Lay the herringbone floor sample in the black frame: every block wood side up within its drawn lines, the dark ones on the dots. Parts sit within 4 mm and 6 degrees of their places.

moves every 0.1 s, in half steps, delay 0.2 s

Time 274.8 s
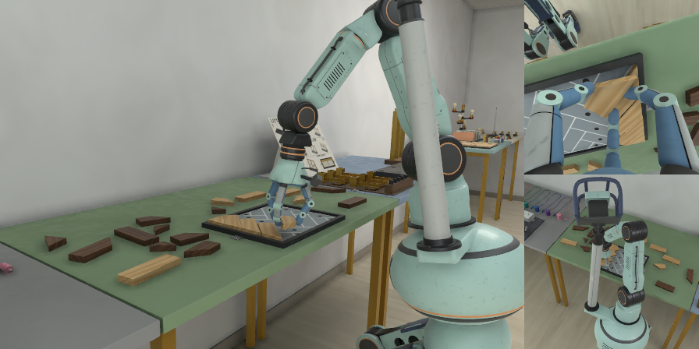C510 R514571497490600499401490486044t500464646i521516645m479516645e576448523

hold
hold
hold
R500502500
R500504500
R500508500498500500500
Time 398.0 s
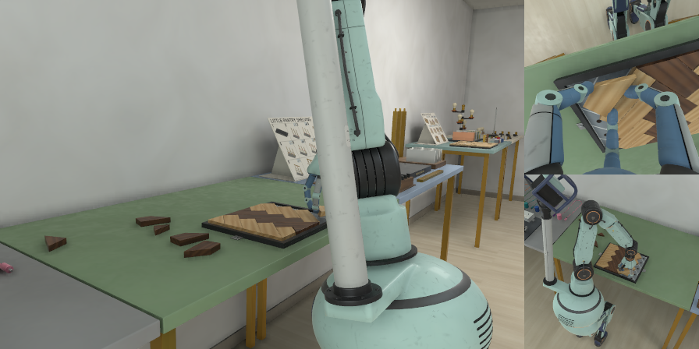C510 R539573531490600498402490486046t500463647i523515645m477515645e535444477

R500510500
R500508500
R499504497
R497500495t500512497i501493500m499492500
R498500493
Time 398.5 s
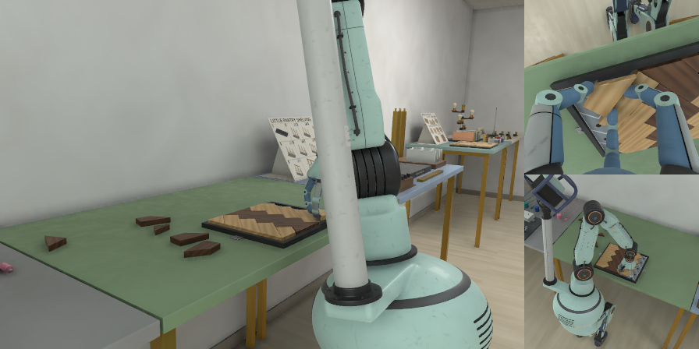C510 R540575531490600498402490486046t500463647i523515645m477515645e535445479

R498500493t500509498i500496500m500496500
Rt500503499i500498499m500498499
Rt500499500i501500499m499501499
Rt500497500i503501500m497501500
Rt500495500i505502500m495502500
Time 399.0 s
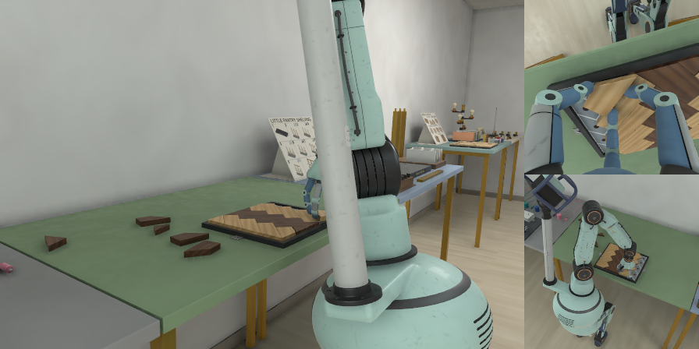C510 R539575530490600498402490486047t500462647i524516645m477516646e535445478

Rt500495500i511505501m489505501
Rt500497500i509504501m491504501
Rt500502500m493503501
Ri503501501
R498500499
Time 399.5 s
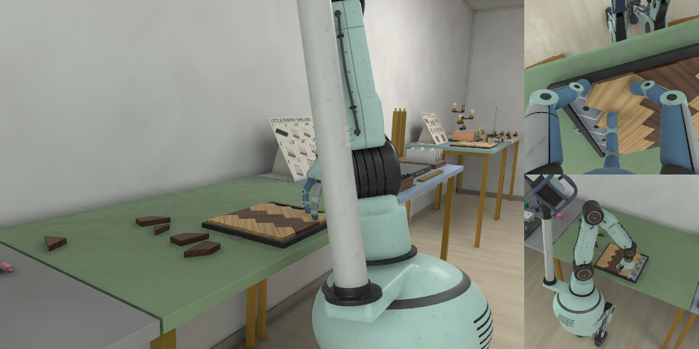C510 R539575530490600498402490486065t500456647i533520646m467520646e535445478

R496498499
R494498500m499500500
hold
R498500499
hold
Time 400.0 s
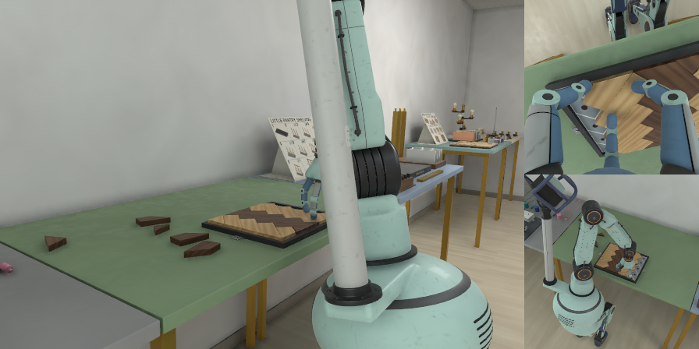C510 R538575529490600498402490486066t500459647i535521647m465521646e535445477

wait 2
R502494501
R504486501
R496482499498504499500
R482482496499514497500t500505500i496497500m504498500
R458488493499530496500
R433496487497548495500t500506500i496497500m504497500
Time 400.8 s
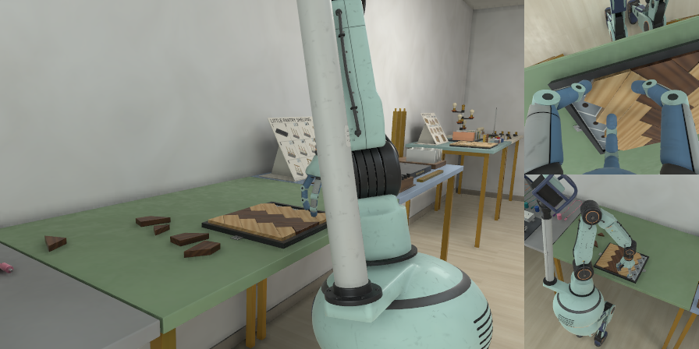C510 R538572529491600498401490487066t500459647i535521647m465520646e535444475

R413500484498560493500t500506500i496498500m504497500
R405500482498568493500t500505500i496498500m504497500
R400500478497572495500i496498500m504498500
R398500477499574496500t500504499i496498499m504498499
R398500477499574497500t500501500i498499500m502499500
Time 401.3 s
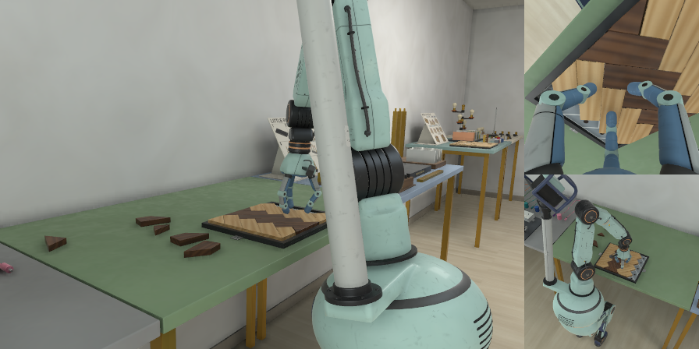C510 R520571526497600499405497532051t500468647i530517647m470517646e535443470

R400500478498574499500
R402500477499574502500t500499500
R401500476499572502500
R401500474499574502500
R403502475499574502500
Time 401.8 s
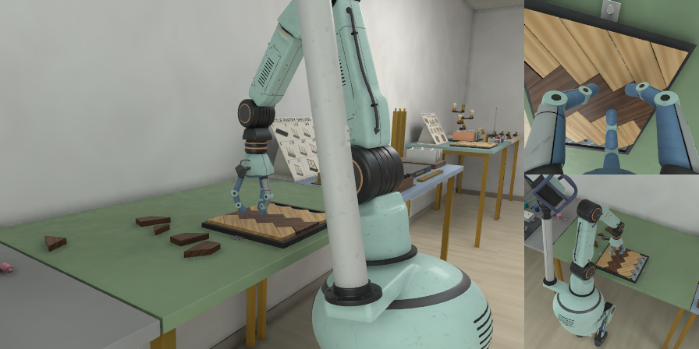C510 R493571520501600500447500585046t500470647i527515646m473515646e531445474

R401502474499574504500
R403500475499572504500
R401500474499572502500
R402500472499574502500
R404502473499574502500
